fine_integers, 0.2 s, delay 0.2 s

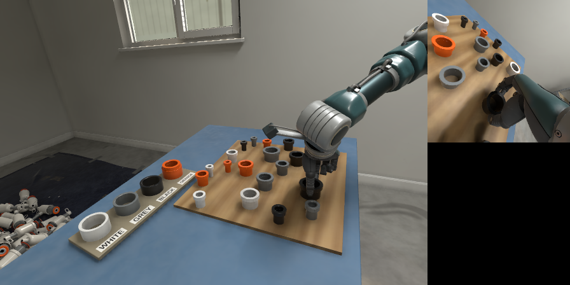R 276 -436 46, -1 0 -100, -20 -98 0, 52, tips 15 11 125, 23 79 125, 6 78 126, -10 40 66, -21 39 60. Base. Camera 376 125 406, 23 -89 -40, -97 -22 -9
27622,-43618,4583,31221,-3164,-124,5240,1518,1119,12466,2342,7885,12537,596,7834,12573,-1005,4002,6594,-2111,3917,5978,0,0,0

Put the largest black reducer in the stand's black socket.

27604,-43682,5203,31224,-3167,-119,3529,1603,2739,12233,2353,7086,12447,594,7052,12341,-1001,3996,6074,-2034,4024,5454,-13,-2,0
